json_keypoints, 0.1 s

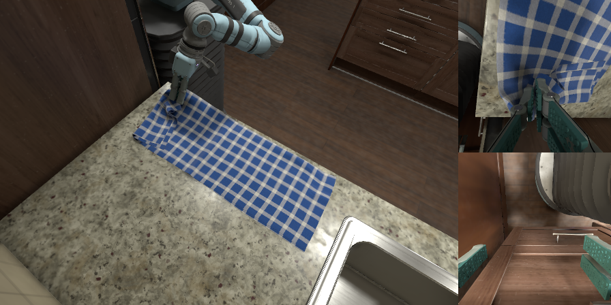R 222 -252 706, 0 0 -100, 0 100 0, 120. L 371 346 971, 31 -19 -93, 91 33 24, 3. Camera 747 768 1527, -46 -28 -85, -57 82 3
{"right": {"points": [222.2, -252.3, 825.9, 222.1, -322.4, 705.9, 222.2, -182.4, 705.8]}, "left": {"points": [333.4, 368.9, 1082.2, 381.4, 349.8, 973.3, 360.8, 342.4, 967.9]}}

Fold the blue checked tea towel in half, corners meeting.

{"right": {"points": [222.2, -252.4, 825.8, 222.2, -322.4, 705.8, 222.2, -182.4, 705.8]}, "left": {"points": [320.5, 340.3, 1062.6, 365.7, 319.2, 953.0, 347.5, 312.1, 948.7]}}
